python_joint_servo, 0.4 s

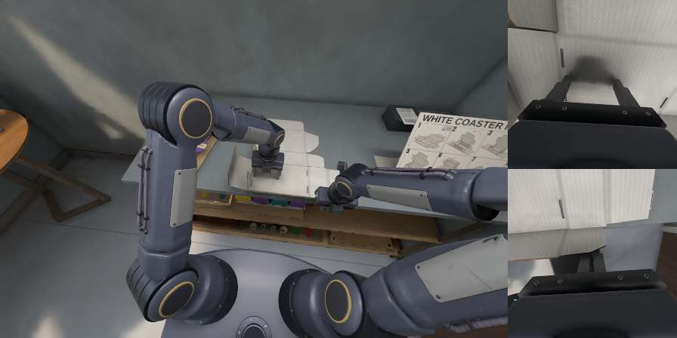R joints 5 14 11 134 -44 35 42, 339 -203 33, 14 0 -99, -2 -100 0, 5. L joints -30 48 -6 93 -18 50 39, 461 9 15, 0 0 -100, -1 -100 0, 82. Torso joints 412. Base. Head 7 54. Camera 42 8 636, 58 7 -81, 12 -99 0
right.servo_j([0.088, 0.237, 0.198, 2.331, -0.767, 0.605, 0.739])
right.gripper.move(0.005)
left.servo_j([-0.530, 0.834, -0.098, 1.627, -0.321, 0.864, 0.677])
left.gripper.move(0.082)
torso.move(0.412)
base.move(0.000, 0.000, 0.000)
head.move(0.121, 0.949)

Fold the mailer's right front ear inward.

right.servo_j([0.175, 0.359, 0.253, 2.122, -0.696, 0.730, 0.605])
right.gripper.move(0.007)
left.servo_j([-0.523, 0.855, -0.100, 1.633, -0.322, 0.839, 0.677])
torso.move(0.411)
head.move(0.123, 0.949)
